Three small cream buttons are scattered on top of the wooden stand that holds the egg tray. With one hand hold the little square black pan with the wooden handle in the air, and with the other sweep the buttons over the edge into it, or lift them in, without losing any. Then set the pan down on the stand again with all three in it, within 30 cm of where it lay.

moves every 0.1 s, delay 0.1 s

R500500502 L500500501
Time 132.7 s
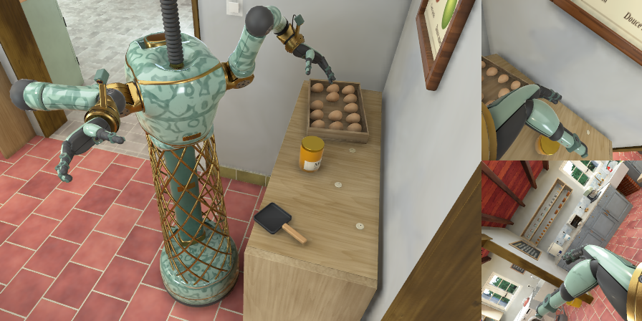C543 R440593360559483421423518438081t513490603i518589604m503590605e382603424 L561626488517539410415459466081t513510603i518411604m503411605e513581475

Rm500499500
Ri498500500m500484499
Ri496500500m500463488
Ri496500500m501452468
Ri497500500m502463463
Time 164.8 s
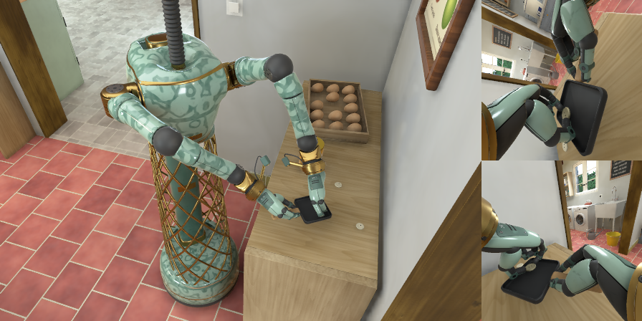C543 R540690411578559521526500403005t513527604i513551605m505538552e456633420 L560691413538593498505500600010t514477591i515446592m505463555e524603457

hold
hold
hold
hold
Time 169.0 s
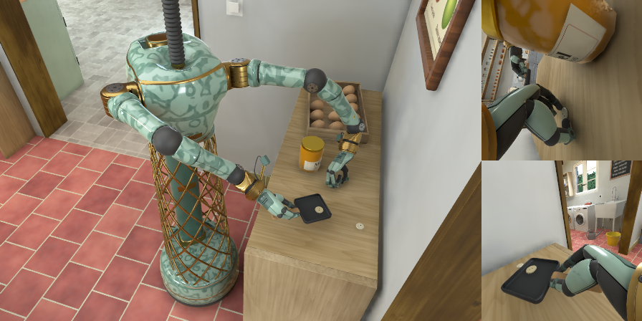C543 R540690411578559521526500403005t513527604i513551605m505538552e456633420 L582707450524591465582500557010t514477590i515445591m505463562e555628484

Lt500499499i500502499m500500499
Lt500497498i500503498m500500497
L498500501t501496499i501504499
L498495502m500500497
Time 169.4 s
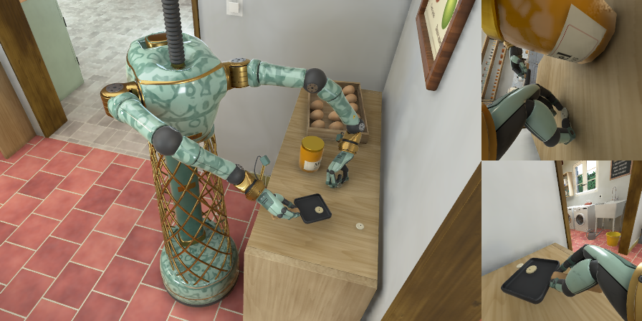C543 R540690411578559521526500403005t513527604i513551605m505538552e456633420 L582707450524591465582500557010t514477590i515446591m505463561e555628484

Rt503528488 L497489502500499500500t501496499i501505499m500500497
L495478502500497500500
L493469501500495499500t500497499i500503499m500500497e497471505
L487462496500493499500e492462506
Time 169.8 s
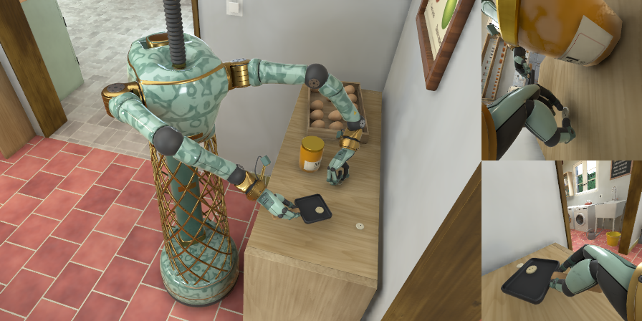C543 R540690411578559521526500403005t513527604i513551605m505538552e456633420 L582702451524591466581500559010t515477591i515446592m505463557e554622484

L481459489500491500500t500498499m500500499e486460499
L475467477500491500500m500500501e483467491
L470480466500491500500
L467489461500491500500
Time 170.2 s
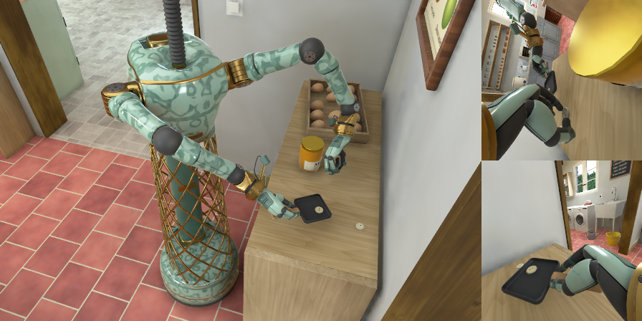C543 R540690411578559521526499403005t513527604i513551605m505538552e455633420 L576687446529590469573500569010t515477591i515446592m505463556e548604485

L467495460500491501500
L468499462499491501500t500497499
L471503466499492500500
L479508477499494500500t500496498i501504498m500500499
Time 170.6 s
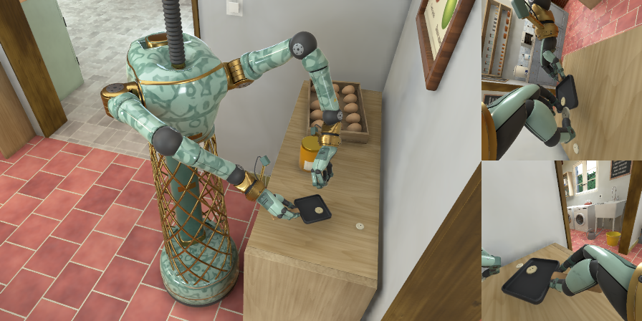C543 R540690411578559521526500403005t513527604i513551605m505538552e456633420 L562684428533591474562499578010t515477591i515446592m505463557e541598478

L488513488499496500500i501505498m500500498
L494513496i501504498
Rt505528487 L497510500t500498499i501503499e506512497
L498505501i500503499m500500501e505509499
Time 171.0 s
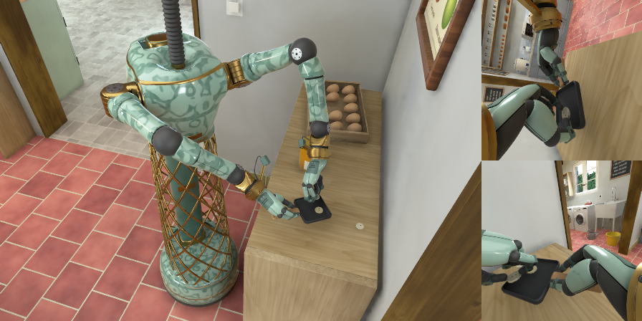C543 R540690411578559521526500403005t513527604i513551605m505538552e456633420 L557689421535591476557500582010t515477591i515446592m505463555e542602475

hold
Lm500500502
hold
hold
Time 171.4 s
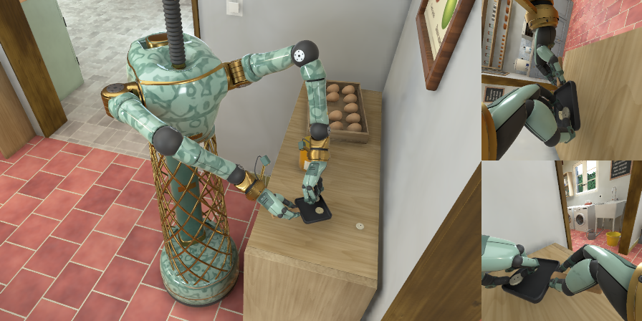C543 R540690411578559521526500403005t514527604i513551605m505538552e456633420 L557690421535591476557500582010t515477591i515446592m505463556e543603476

hold
Lt500499499i501502499
Lt501500500i500501500
L497499501t500502500i500498500
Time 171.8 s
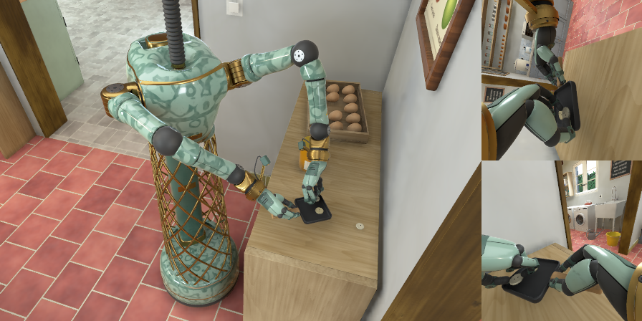C543 R540690411578559521526500403005t514527604i513551605m505538552e456633420 L557690421535591476557500582010t515477591i515446592m505463557e543603476

L497498501t499503501i499497500
L498494501t499505500i499494500
L500489501500499500500t499506501i499492500m500500503
L509486497500495499500t499505500m500500504
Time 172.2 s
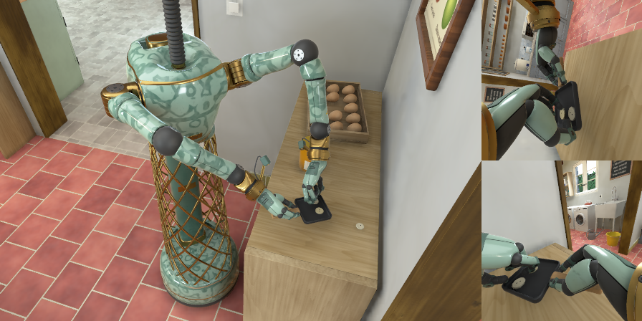C543 R540690411578559521526500403005t514527604i513551605m505538552e456633420 L557689421535591476557500582014t514479591i514443592m505463557e543602476

L521486492499492498500m500500504
L534493486499489498500t500501499m500500503
L544502482499487497500
L547511481499487497500
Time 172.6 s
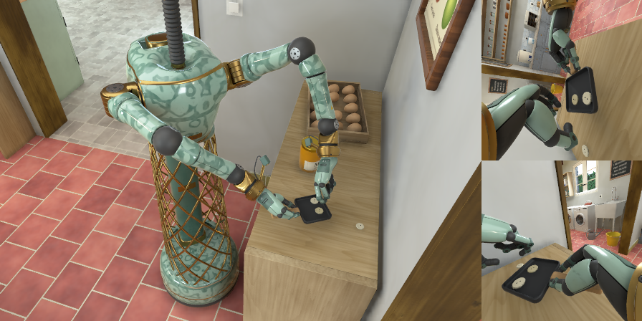C543 R540690411578559521526499403005t514527604i513551605m505538552e456633420 L567684417539590479548500588022t513484591i513437592m505463561e541601473

L545519483498486497500
L533531488498486497500
L521539493498487497500
Rt502528487 L511536498499490497500
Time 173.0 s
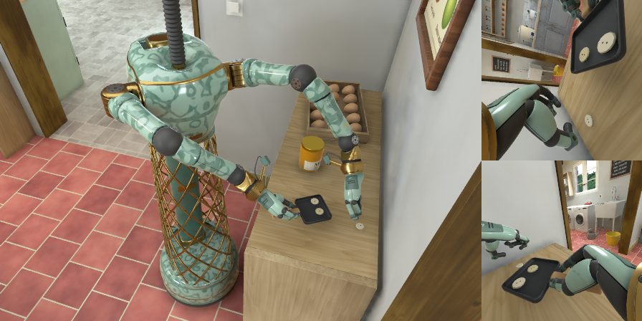C543 R540690411578559521526500403005t514527604i513551605m505538552e456633420 L586692410545588487529500596022t514484590i513437592m505463562e542617464

L504528501499493497500
L500519502
L498512503
L496506503
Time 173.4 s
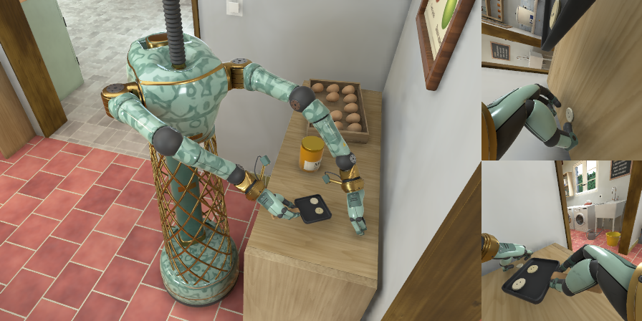C543 R540690411578559521526499403005t513527604i513551605m505538552e456633420 L591705408549587490519500598022t514484590i513437592m505463562e543631462

L496501503500500500500
hold
Li500501500
Lt500496500i500504500
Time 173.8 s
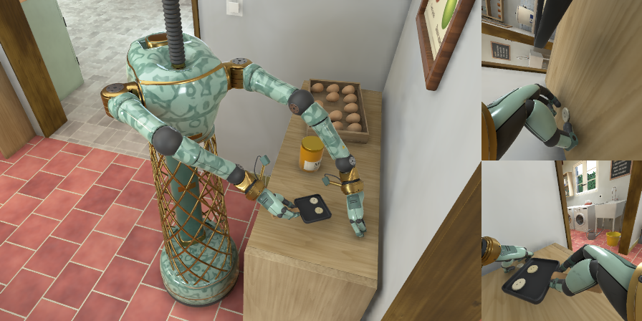C543 R540690411578559521526499403005t513527604i513551605m505538552e456633420 L591707408549587490519500598022t514484590i513437592m505463562e543633462

L496500505t501495500i501505500
L495500506i501505500
Li501505500
Lt500498500i501505500
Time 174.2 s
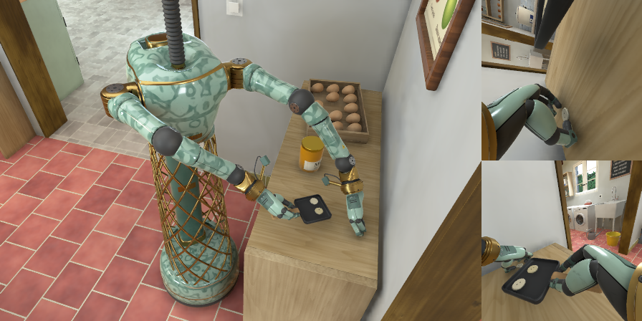C543 R540690411578559521526500403005t513527604i513551605m505538552e456633420 L590707409549587490519500598016t514480590i514441591m505463562e543632463

Li500505500
Lt500498500i500505500
Lt500497500i500505500
Lt501497500i501505500
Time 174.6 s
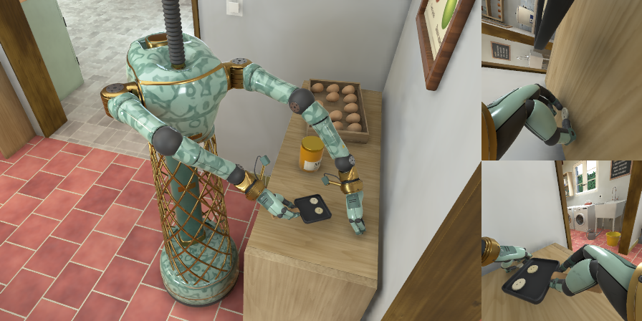C543 R540690411578559521526500403005t513527604i513551605m505538552e456633420 L590707409549587490519500598011t514478590i515446591m505463562e543632463

Lt500500499i500501500
L497501504t500498498i500503498m500500499
Lt501496498i501504498m500500497
hold
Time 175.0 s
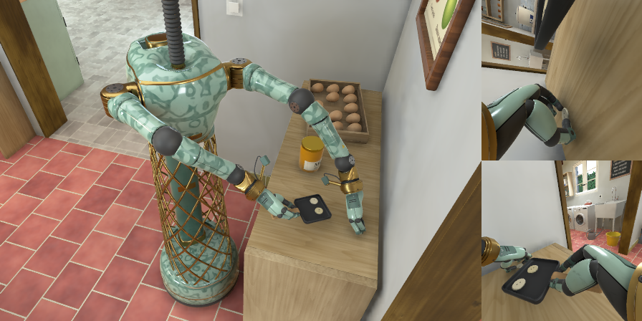C543 R540690411578559521526500403005t513527604i513551605m505538552e456633420 L590707409549587490519500598010t514478590i515447591m505463562e543632463

Lt500496499i501505499m500500497
L497500503m500500497
L497496502
L496490501m500500497
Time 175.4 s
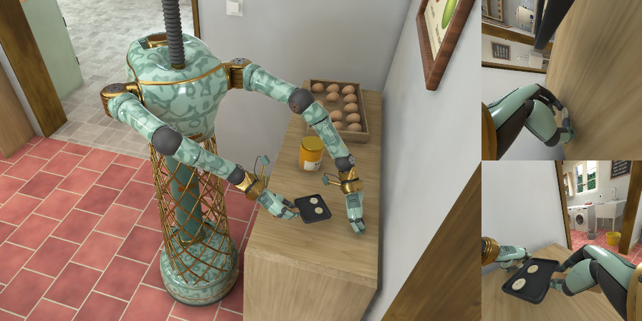C543 R540690411578559521526500403005t513527604i513551605m505538552e456633420 L590706409549587490519500598010t514477591i515446592m505463558e543632463

L494482502500499500500t500497499
L491474503500498500500t500499499i500503498m500500498
L484465505500497499500e500464508
L476462507500496499500m500500501e497459510
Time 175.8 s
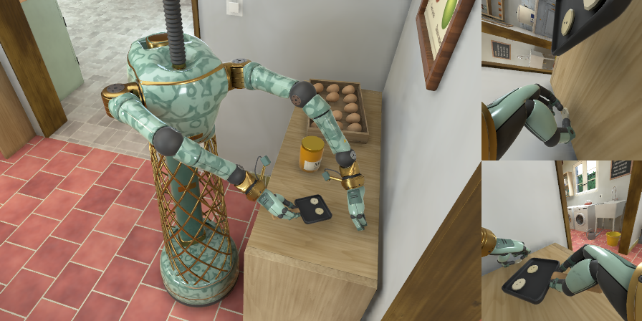C543 R540690411578559521526500403005t513527604i513551605m505538552e456633420 L590700409549587491518500598010t514477591i515446592m505463555e543624463

Rt504528487 L468471509500497500500e483463498
L463483510500498500500e471471486
L460489509500497500500t500497499i501504499e465478482
L456493510501496501500i501505498m500500499e460484481
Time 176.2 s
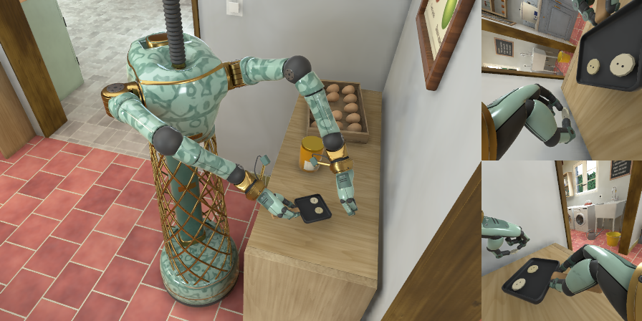C543 R540690411578559521526499403005t513527604i513551605m505538552e456633420 L579687411550586493513501599010t514477591i515446591m505463556e535606462

L454497511501496501500t500496498e458489483
L456501512500496500500m500500498
L464506510500497500500
L477512506500498501500m500499498
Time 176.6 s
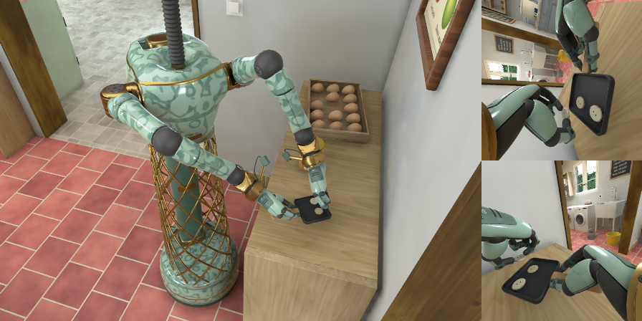C543 R540690411578559521526500403005t513527604i513551605m505538552e456633420 L560685415551586496507500600010t514477591i515446592m505463555e515600455

L489514503
L495512502t500498499i500504499e505510495
L498509501t500499499i500503499m500500501
Lm500501502
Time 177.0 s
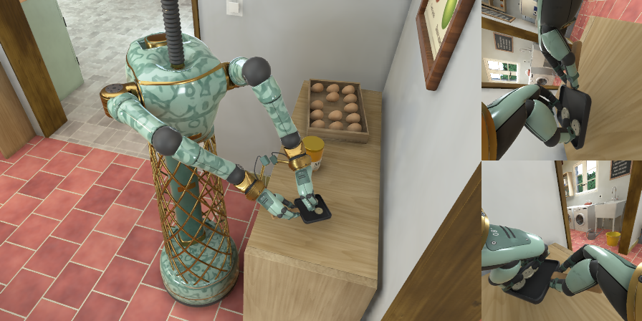C543 R540690411578559521526500403005t513527604i513551605m505538552e456633420 L554690417550587497505500600010t514477591i515446592m505462553e511603451

Lm500501503
hold
hold
Li500502499
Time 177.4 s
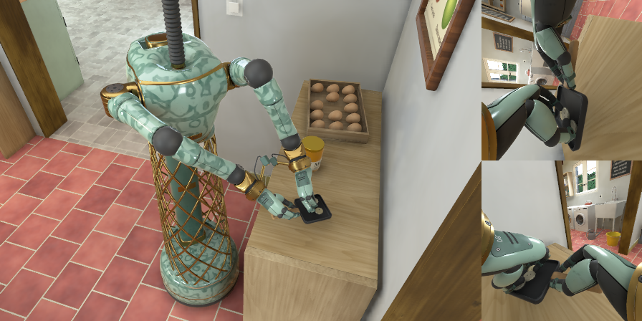C543 R540690411578559521526500403005t513527604i513551605m505538552e456633420 L554691417550587497505500600010t514477591i515446592m505463556e511604451

L499499501t500499500i500501500m500500499
Lt500501500i500499500
L498498501t500503500i500497500
L498494501t499505500i499495500
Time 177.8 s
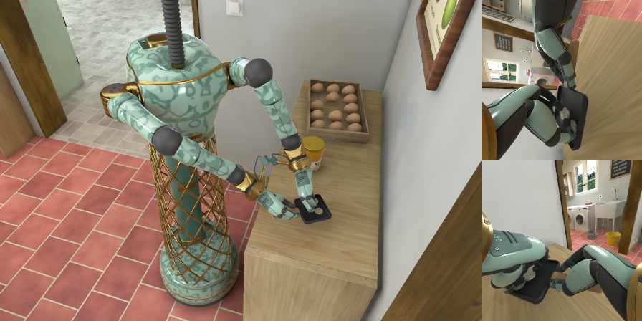C543 R540690411578559521526500403005t513527604i513551605m505538552e456633420 L554691417550587497505500600010t514477591i515446592m505463556e511604451

L498487502t499507501i499492500m500500503
L499477505t499505500m500500505
L502469510m500500505
R497502500 L506465522t500500499i500498499m500500504
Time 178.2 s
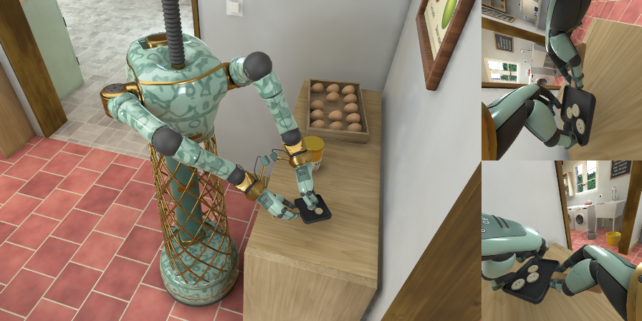C543 R540690411578559521526500403005t513527604i513551605m505538552e456633420 L554685418550587497505500600020t513484591i514439592m505463558e511599454

R497506498 L509466532
R497508497 L508472532m500500502
R497510497 L506480525
R496514498500500501500 L503490513
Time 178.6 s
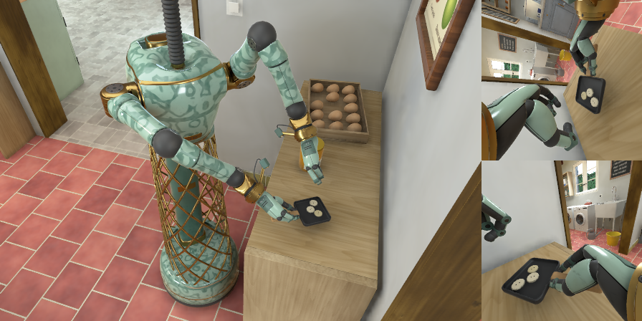C543 R540693410578559521526499403005t513527604i513551605m505538552e456635420 L558671429550587497505501600021t513484590i514437591m505463562e514586468

R497516498 L500497504
R498515499499500501500
R498513500
R498510501e498516503
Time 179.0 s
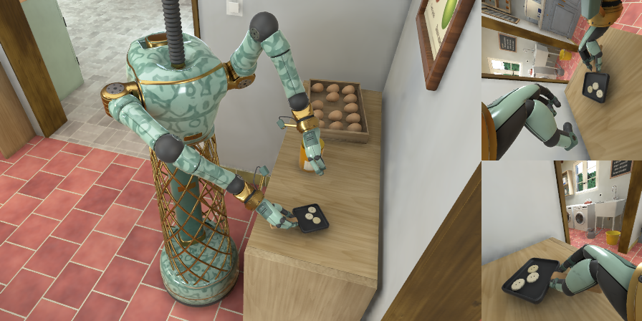C543 R539699409577560521526499404005t513527604i513551605m505538552e456641421 L559668432550587497505500600021t513484590i514437591m505463562e515584472

R498507502
hold
hold
R498500501
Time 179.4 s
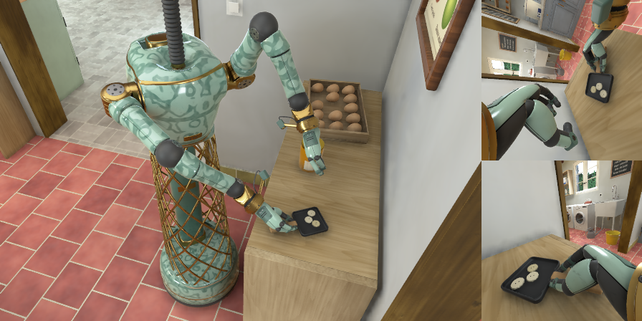C543 R539703409577560520526499404005t513527604i513551605m505538552e455645422 L559668432550587497505500600021t513484590i514437591m505463562e515584472

hold
Rt503522491i504479491
Rt501508498i501493498
R498499501t500499500i500501500
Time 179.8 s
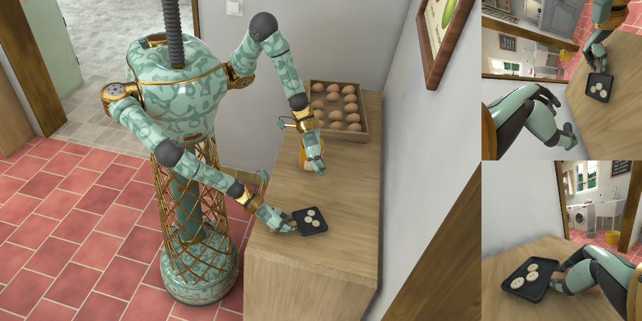C543 R539703409577560520526499404005t513527604i513551605m505538552e455645422 L559668432550587497505500600021t513484590i514437591m505463562e515584472

Rt500498500i500502500
R498499500t500497500i500503500
Rt500496500i500503500
R498498501t500487500i500512500m500499504
